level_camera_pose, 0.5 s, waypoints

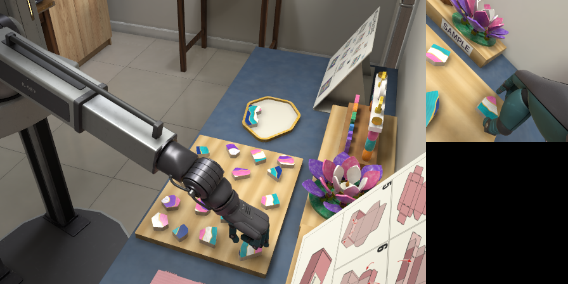R 94 824 660, 1 100 0, 98 -1 -20, 34, tips 15 11 122, 15 84 123, 7 36 87, -9 31 78, -18 33 70. Base. Camera 1682, 0 62 79, 100 0 0
R524706415501600500598499480034t500500500i500500500m500500500r500500500l500500500 B500500500

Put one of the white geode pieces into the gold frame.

R524711415501600500598499479035l500500501
